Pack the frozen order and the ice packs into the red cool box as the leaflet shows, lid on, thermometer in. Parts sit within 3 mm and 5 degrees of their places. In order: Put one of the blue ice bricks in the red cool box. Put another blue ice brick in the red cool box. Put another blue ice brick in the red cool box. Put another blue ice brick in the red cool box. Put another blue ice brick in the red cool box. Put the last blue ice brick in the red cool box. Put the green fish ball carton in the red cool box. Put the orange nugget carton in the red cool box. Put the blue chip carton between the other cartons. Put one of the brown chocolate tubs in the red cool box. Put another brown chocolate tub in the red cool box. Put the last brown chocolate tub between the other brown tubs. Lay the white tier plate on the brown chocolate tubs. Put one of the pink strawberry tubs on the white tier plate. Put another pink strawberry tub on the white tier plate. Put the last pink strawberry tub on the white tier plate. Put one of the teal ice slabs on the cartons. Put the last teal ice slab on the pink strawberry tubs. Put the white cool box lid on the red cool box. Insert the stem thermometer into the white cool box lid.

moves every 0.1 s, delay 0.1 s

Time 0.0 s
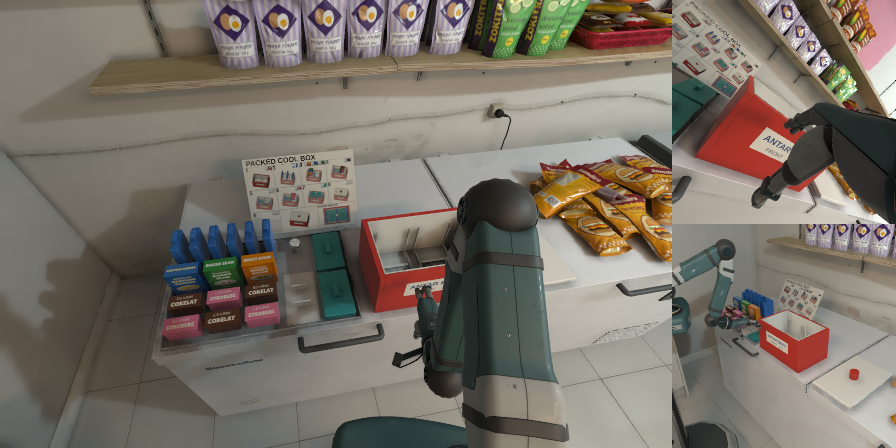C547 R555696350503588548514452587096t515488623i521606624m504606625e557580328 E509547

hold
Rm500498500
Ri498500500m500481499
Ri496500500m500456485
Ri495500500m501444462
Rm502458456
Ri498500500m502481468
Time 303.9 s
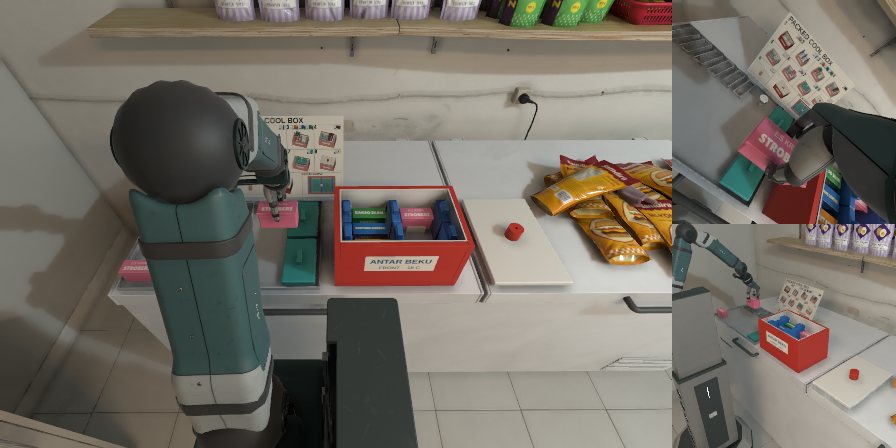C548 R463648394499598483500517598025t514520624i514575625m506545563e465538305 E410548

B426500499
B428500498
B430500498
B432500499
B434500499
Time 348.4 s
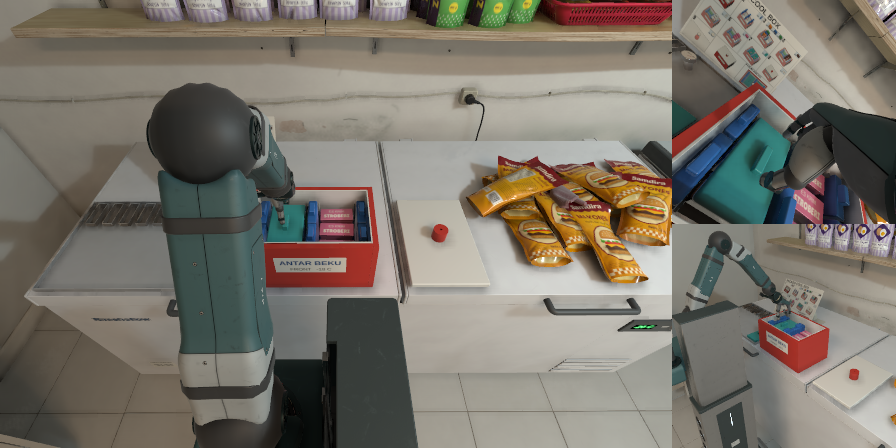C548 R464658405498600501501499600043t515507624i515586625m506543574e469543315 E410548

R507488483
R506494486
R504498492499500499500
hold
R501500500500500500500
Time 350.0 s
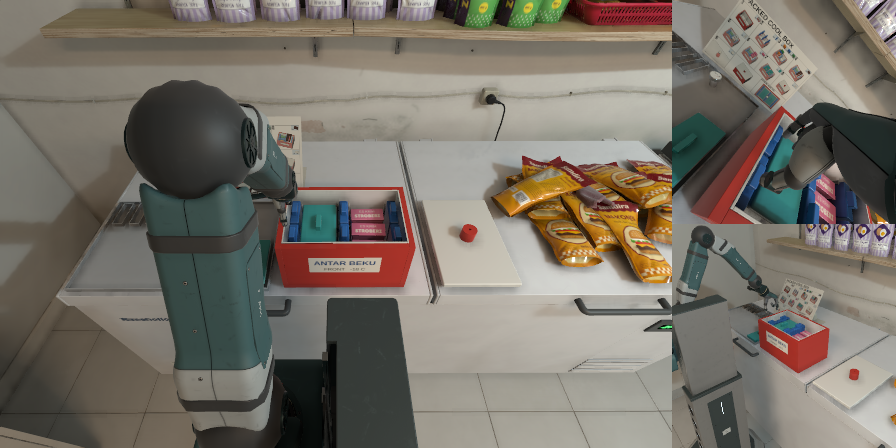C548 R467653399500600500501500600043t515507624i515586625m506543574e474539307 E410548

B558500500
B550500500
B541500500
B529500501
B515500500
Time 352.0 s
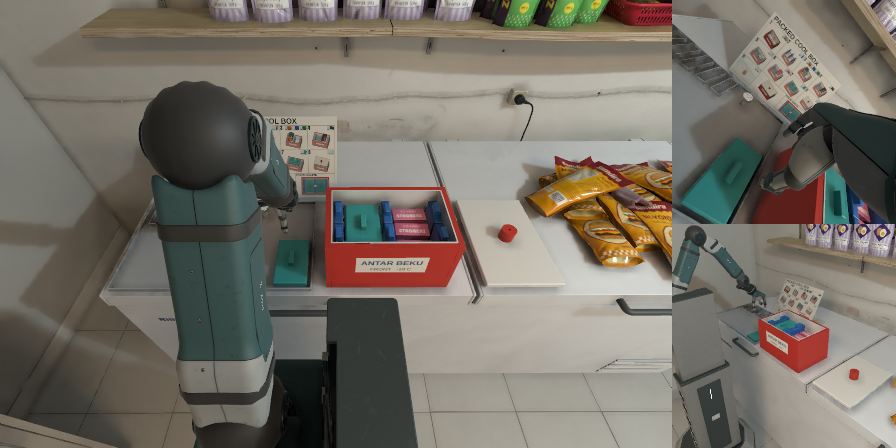C548 R467662399499600500501500600045t515506624i515588625m506543574e470541312 E410548

R497545499
R497546499500499500500
R497546500
R498543500
R499538500
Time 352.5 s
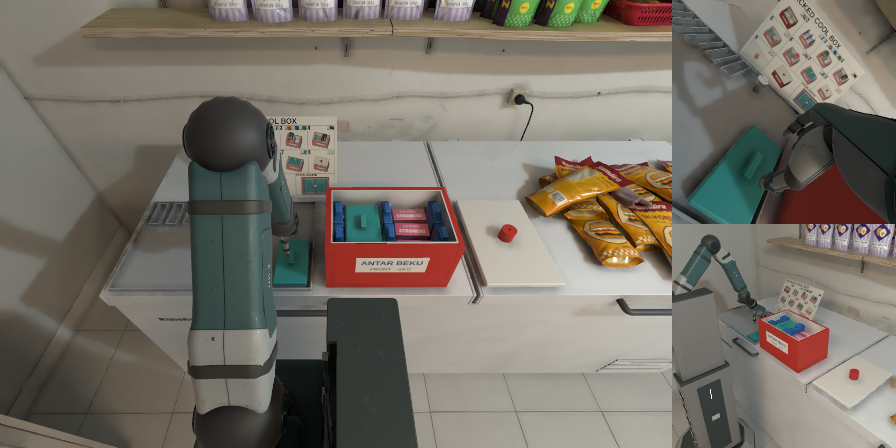C548 R465686399499600500500500600045t515506624i515588625m506543574e470553329 E410548

R500528499
R500518500
R500509499
hold
hold
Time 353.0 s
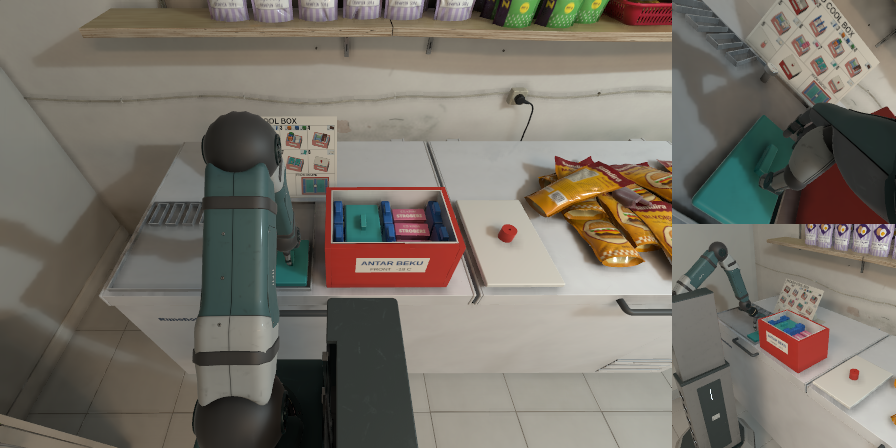C548 R465698399499600500500500600045t515506624i515588625m506543574e470563338 E410548

R500500500
R500501500
R500505500
R500509500500499499500
R500513500
R500514500
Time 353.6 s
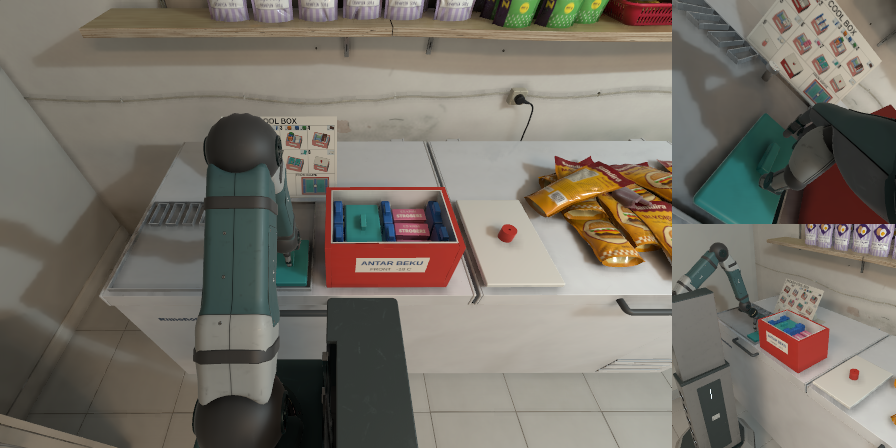C548 R465700399500600500499500600045t515506624i515588625m506543574e469564340 E410548

R500514500
R500512500
R500507500
hold
hold
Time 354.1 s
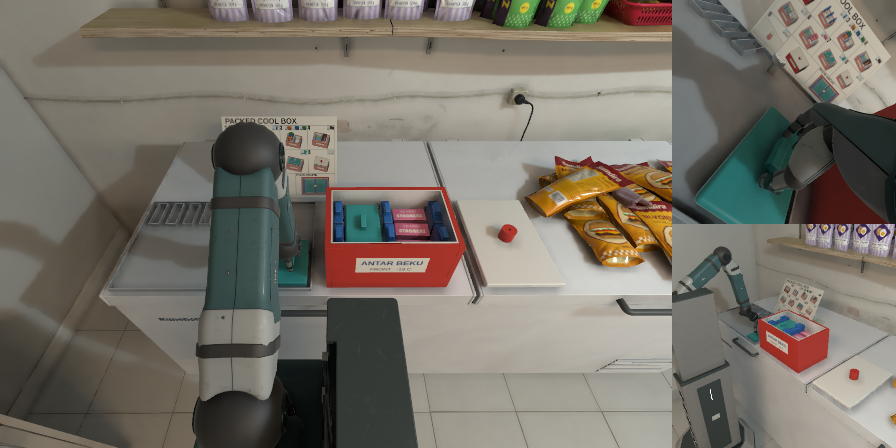C548 R465706399500600500499500600045t515506624i515588625m506543574e469569343 E410548

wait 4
Rt500512500i500487500
hold
Rt500511500i500488500
R500501499500500500500t500509500
Rt500498500i501499500
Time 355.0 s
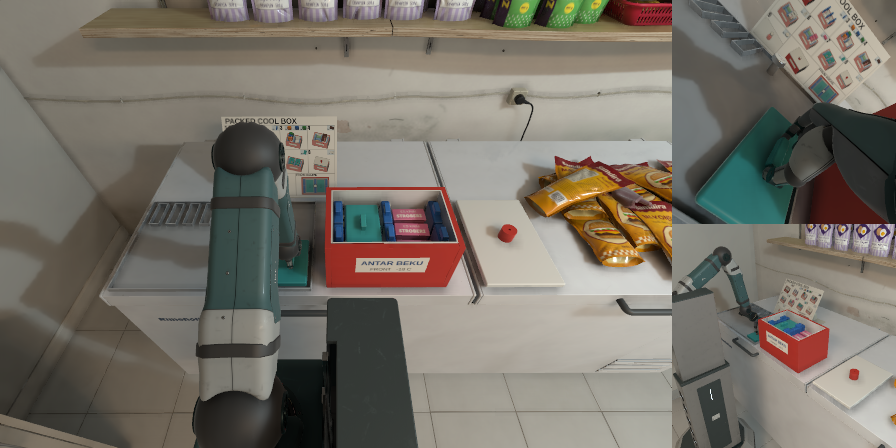C548 R465706399500600500499500600031t515515624i515578625m506543574e469569343 E410548

R500501500t500506499i501490499m500500499
Rt501515497i502481496m500500497
Rt502522496i503476495
R500497499i503478495m500500497
R500490500t502524495i503475494m500500497
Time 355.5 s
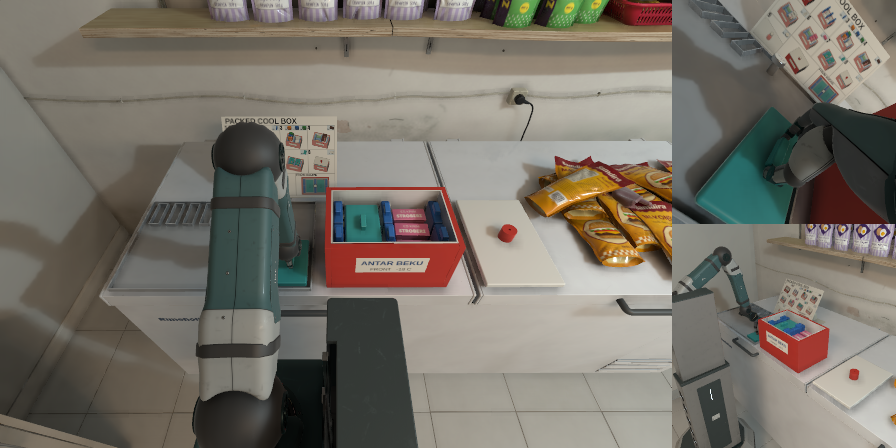C548 R465706398500600500499500600029t515516624i515575625m506544571e469569343 E410548

R500480501i502476494m500500497
R500470500m500500497
R500461500
R500454501m500500497
R500450504
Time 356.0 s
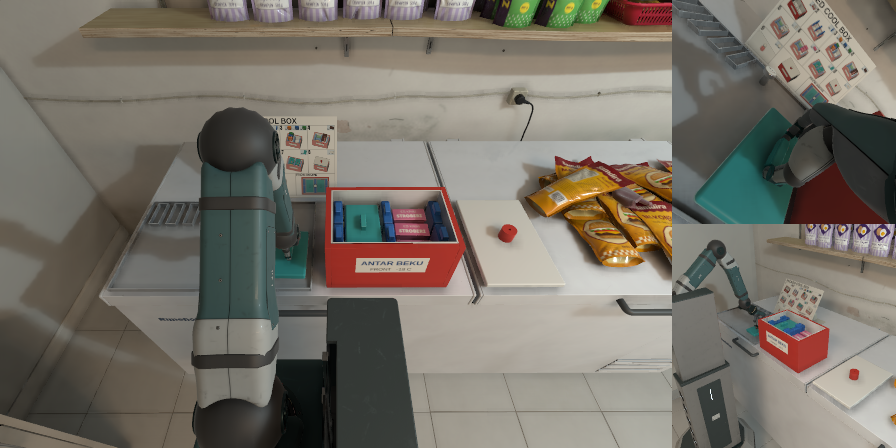C548 R465692398500600500499500600029t516516624i514575625m506544567e470560336 E410548

R500449506
R500450509m500501498
R500451511500501501500
R499453511
R499455511
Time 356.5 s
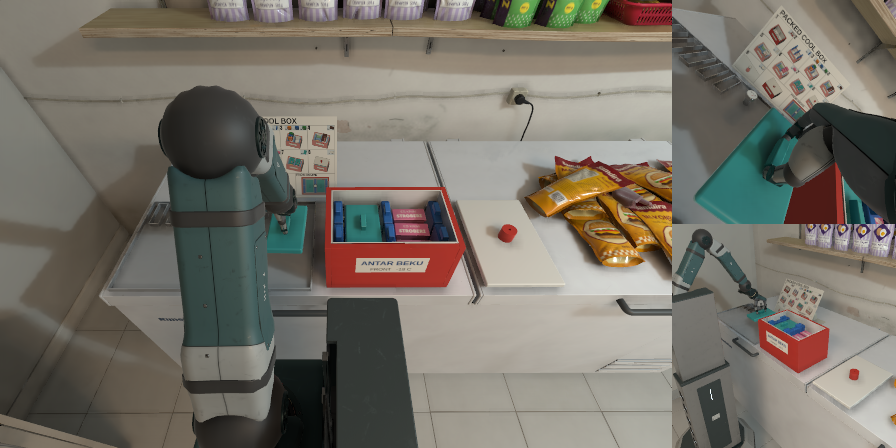C548 R465666403499600501500499600029t516516624i514575625m506545564e470546319 E410548

R500462509
R500473506
R500484504
hold
R500498500
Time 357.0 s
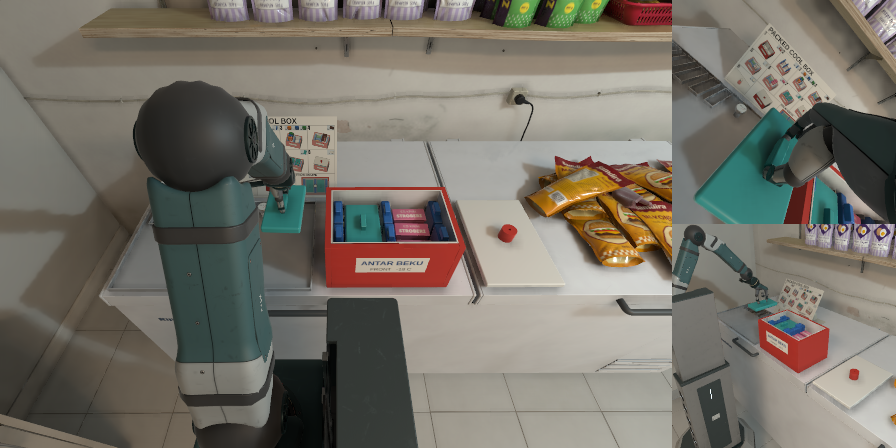C548 R465651406499600500500500600029t516516624i514575625m506545564e470541311 E410548

Rt500525495m500500499
hold
B498500500
B491500500
B480500500
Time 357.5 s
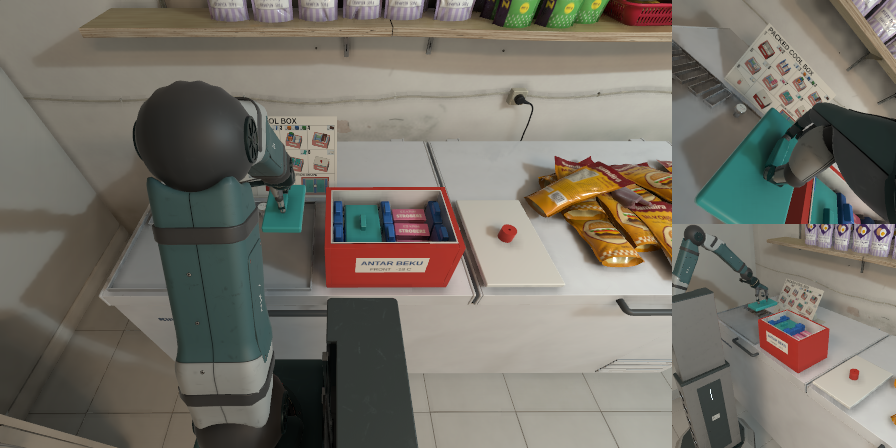C548 R465651406499600500500500600029t514516624i514575625m506545563e470541310 E410548

B469500500
B460500500
B452500499
B445500499
B439500500
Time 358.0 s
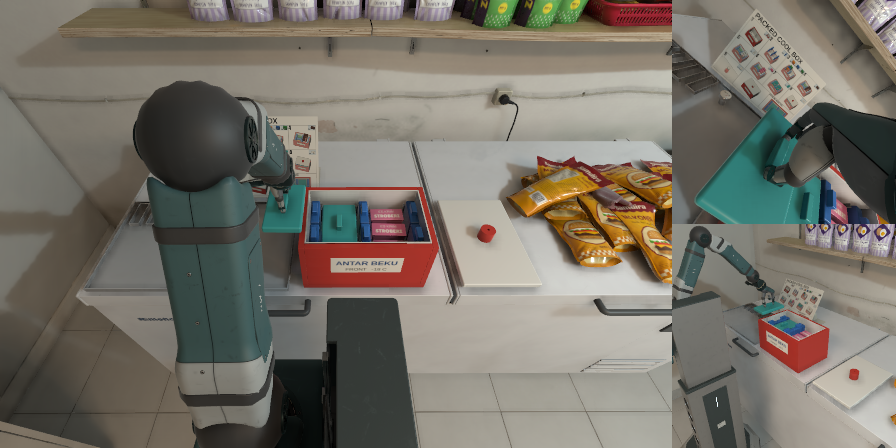C548 R465651406499600500500500600029t514516624i514575625m506545563e467541311 E410548

B435500500
B432500500
B431500500
B432500500
B435500499
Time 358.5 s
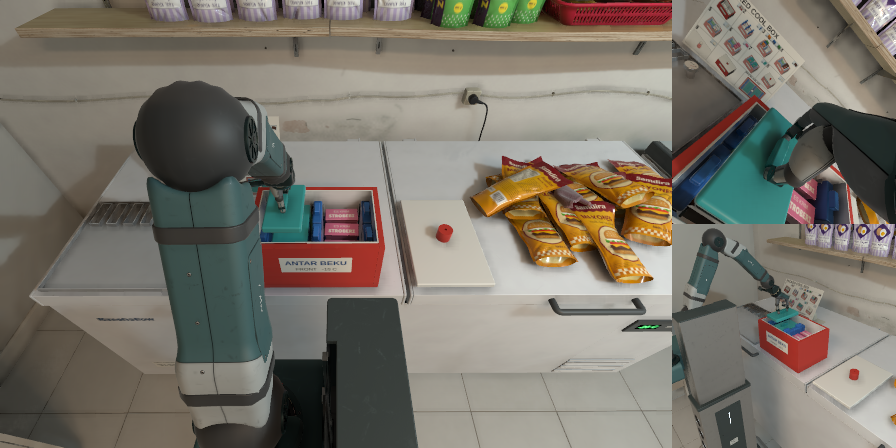C548 R465651406499600500500500600029t514516624i514575625m506545563e466541311 E410548

B440500499
B446500500
B452500500
B460500500
B470500500
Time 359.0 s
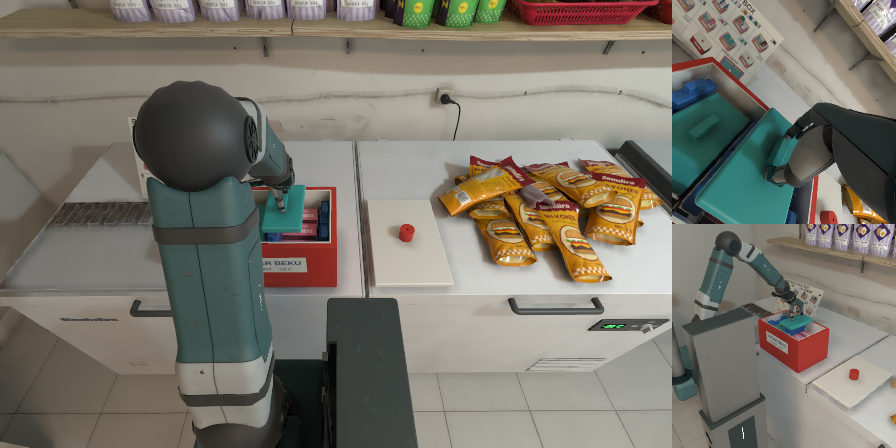C548 R465651406499600500500500600029t514516624i514575625m506545563e467541311 E410548

B481500500
B491500500
hold
hold
hold
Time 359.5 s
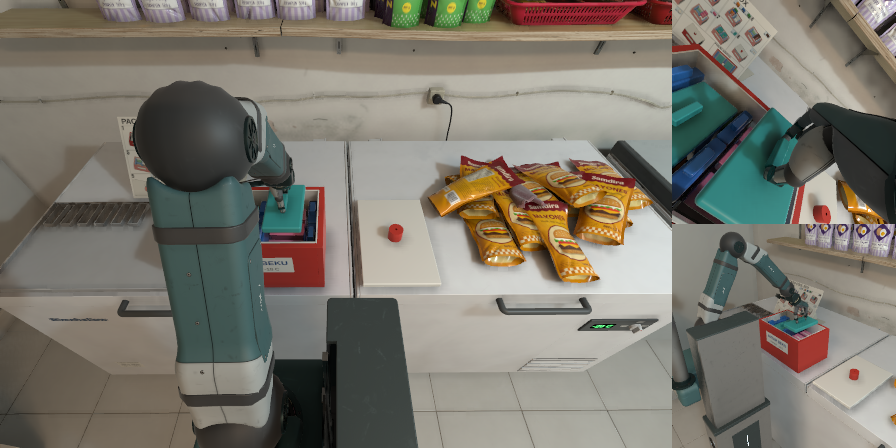C548 R465651406499600500500500600029t514516624i514575625m506545563e470541311 E410548

hold
hold
hold
R499507500
R498514501500499500500
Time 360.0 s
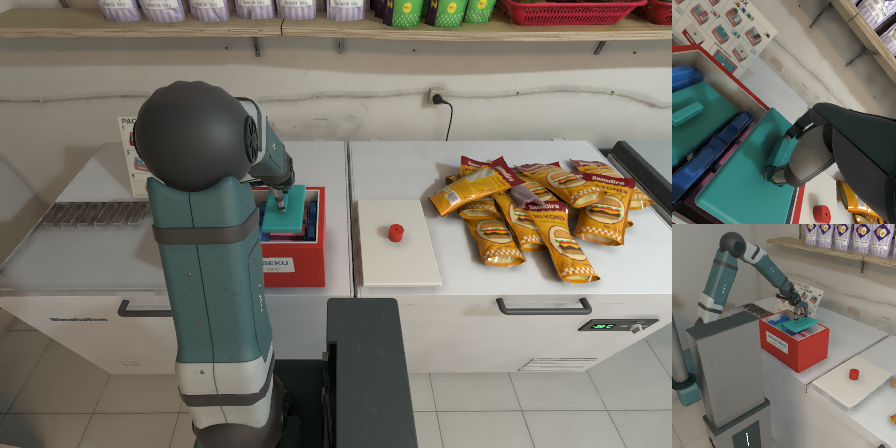C548 R465651406499600501500499600029t514516624i514575625m506545563e470541311 E410548

R498518501
R499516501
R500509499
R500502499
hold
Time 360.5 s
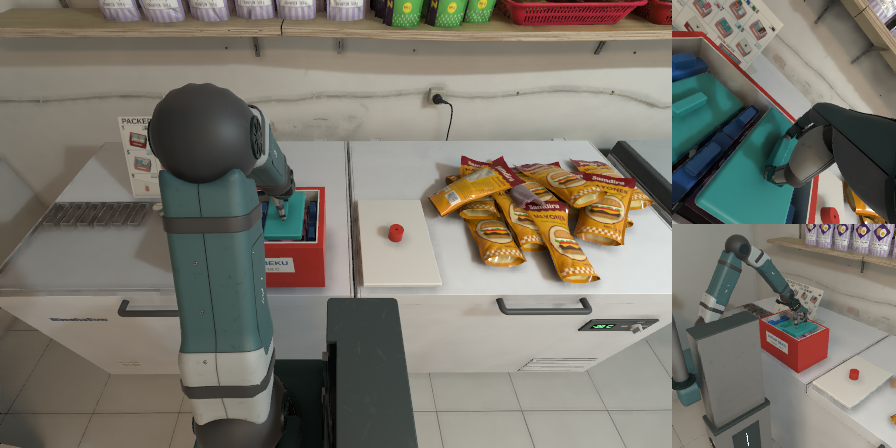C548 R464659407499600500499500600029t514516624i514575625m506545563e469544316 E410548

hold
R500505500
R500512500
R500517500499500500500
R500519500
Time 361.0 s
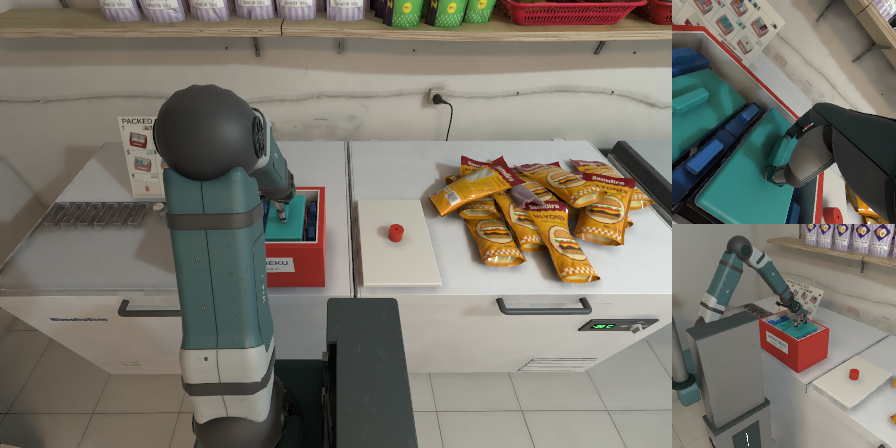C548 R464663407499600500499500600029t514516624i514575625m506545563e469545318 E410548

R500517500
R500514500
R500511500
R500509499
R500504500
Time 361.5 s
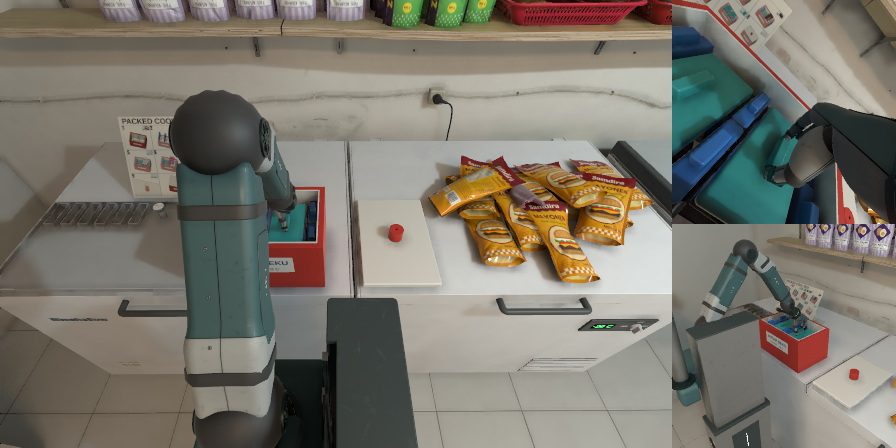C548 R464672407499600499499501600029t514516624i514575625m506545563e469549324 E410548

hold
hold
R501501499t501513498i502488498
Rt500501500i500500501
Rt500498500i500502500
R500502500t500496500i500504500
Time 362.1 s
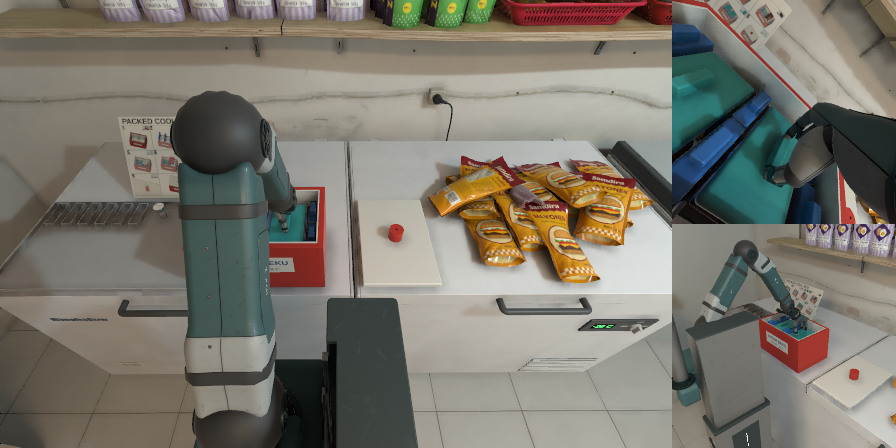C548 R464672407499600500499500600031t515515624i514576626m506545563e469550325 E410548

R500502500t500490500i500510500m500499503
Ri500512500m500499506
Rt500495500i501512500m500500507
Rt501500500i502508499m500500506
R500497500m500500506
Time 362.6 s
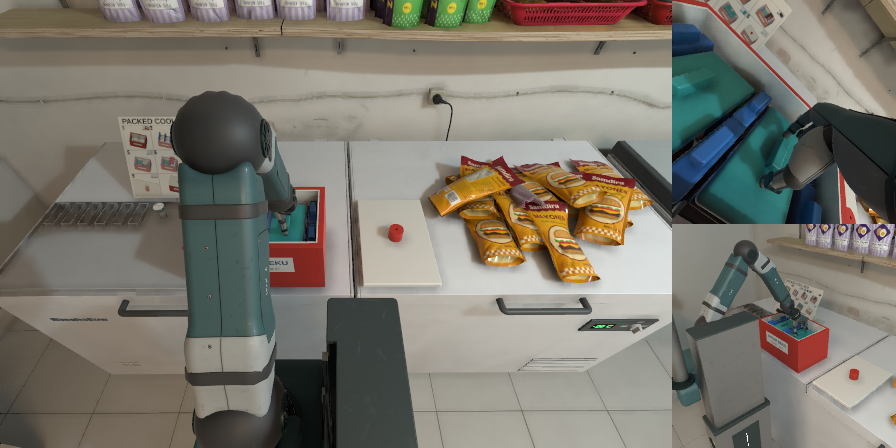C548 R464672407499600500499500600045t514506625i514588625m506544569e469550325 E410548

R500489500i501501500
R500479500t500505500i500493501m500500502
R500469500t500509500i500488501m500500497
R503467502t500501500i500496500m500500501
R507472506501501499500t500497500i500502500
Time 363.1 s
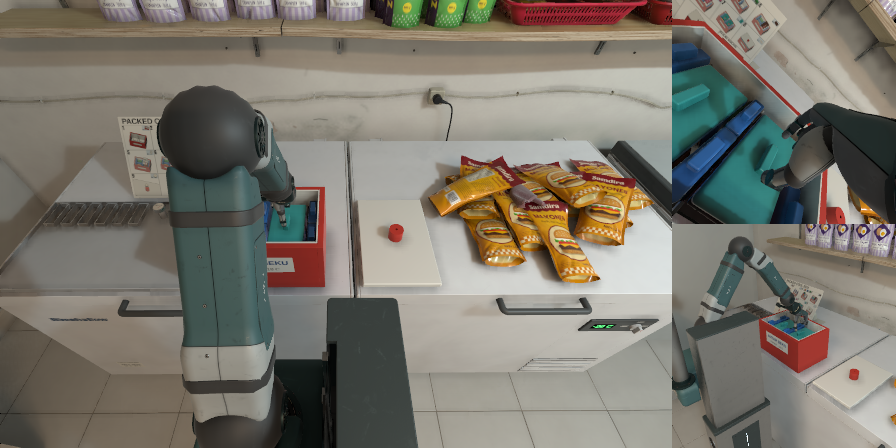C548 R464662407499600500499500600036t515512625i516583626m506544572e469546319 E410548

R515481514502502499500
R526490523504504499500t500497500
R534497530505506499500
R539499534506506499500
R541499535506506499500
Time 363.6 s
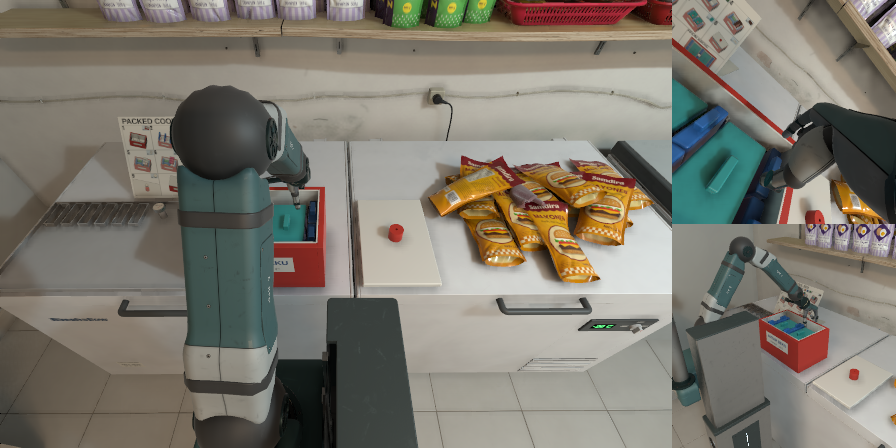C548 R477655418501600506506494600042t515508625i516586626m506544574e473545319 E410548

R541498535506506499500
R542498535506506499500
R542499535507506499500
R542499535507506499500
R542499535507506499500
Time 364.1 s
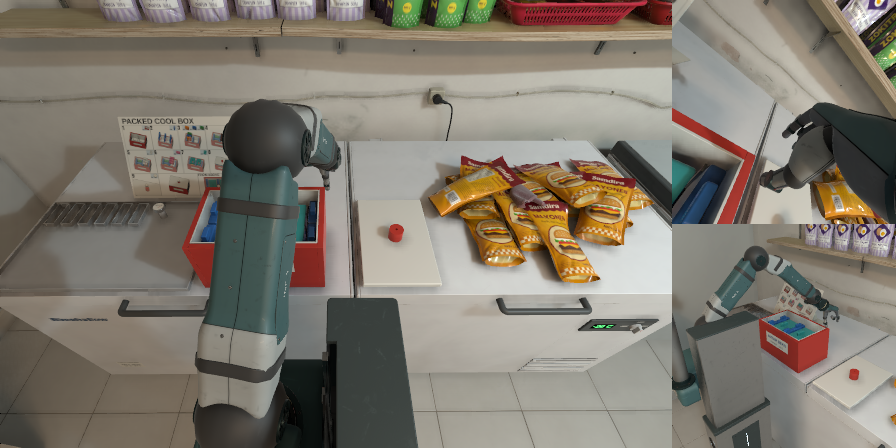C548 R498654437504599516517484597042t515508625i516586626m506544574e480554329 E410548

R541499534507506499500
R539499533507505499500
R533499528506504499500
R524499520504503499500
R515499511503502500500
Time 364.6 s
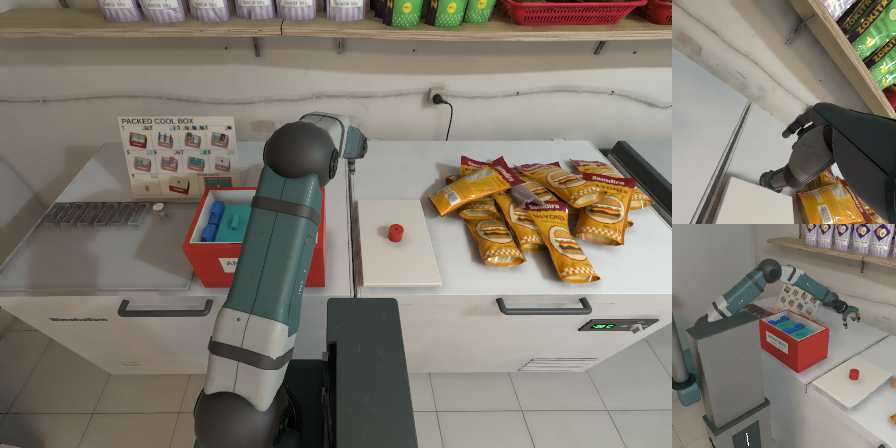C548 R518654454507597525526474593042t515508625i516586626m506544574e488567339 E410548

R507499504
hold
R500500500
hold
Rt500499500i500501500
Rt500495500i501506500m499501511
Rt500488500i504509500m498509531
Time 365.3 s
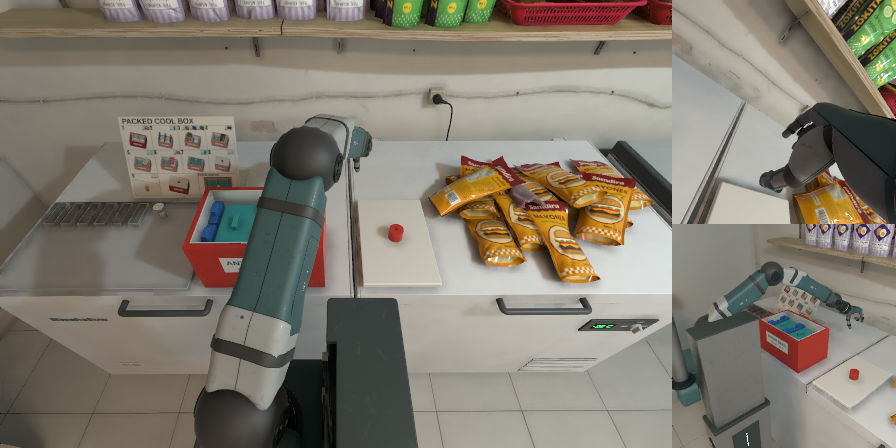C548 R520653457508596527527472592043t515507625i516587626m506543575e490569340 E410548

Rt500485499i506516499m499537547
Rt500486498i506511499m501559538
Rt500491498i504506499m502553519
Ri503504499m502527502
Rm501511499
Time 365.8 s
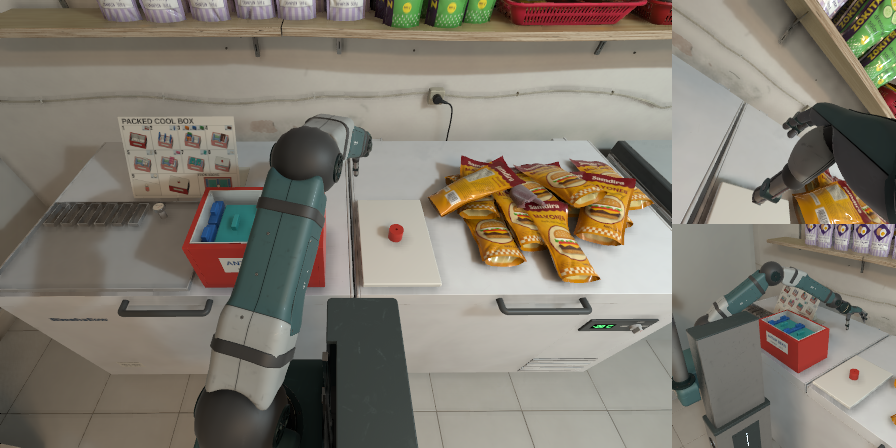C548 R520653457508596527527472592096t515490623i523603625m506600626e490569340 E410548

Rm500504500
Rt500499500
hold
B502500500
B509500500
B521500500
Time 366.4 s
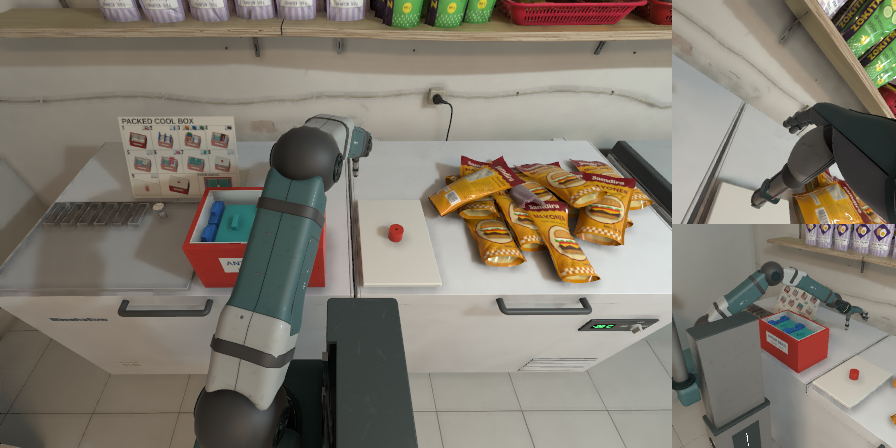C548 R520653457508596527527472592096t515488623i524606624m506606625e490569340 E410548

B534500500
B544500501
B553500501
B559500501
B564500500
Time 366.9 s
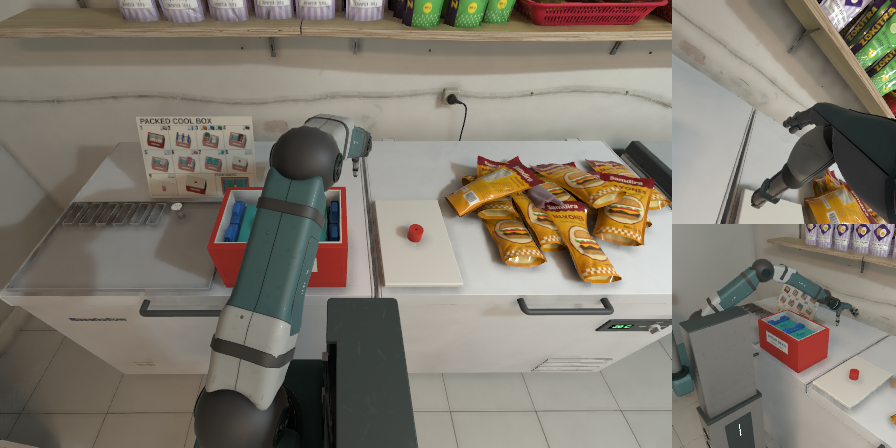C548 R520653457508596527527472592096t515488623i524606624m506606625e490569340 E410548

B565500500
B563500500
B559500501
R501500500500500500500 B552500501
B544500501
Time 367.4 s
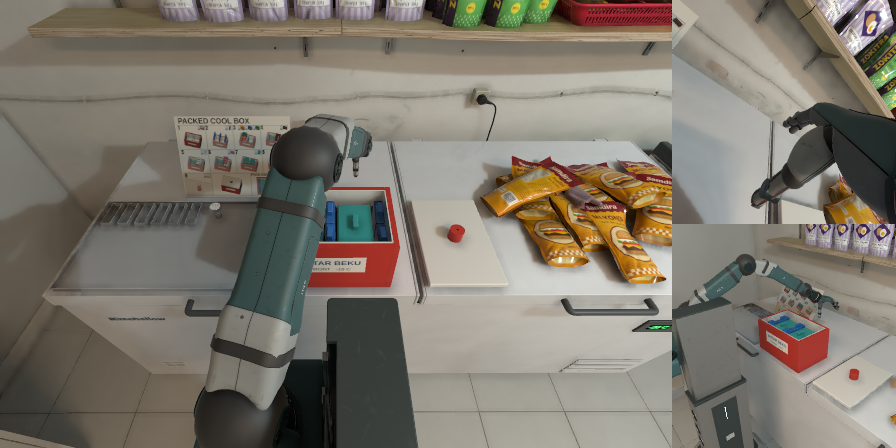C548 R520653457508596527527472592096t515488623i524606624m506606625e490569340 E410548

B533500500
B521500500
B509500499
B500500492
B495500478
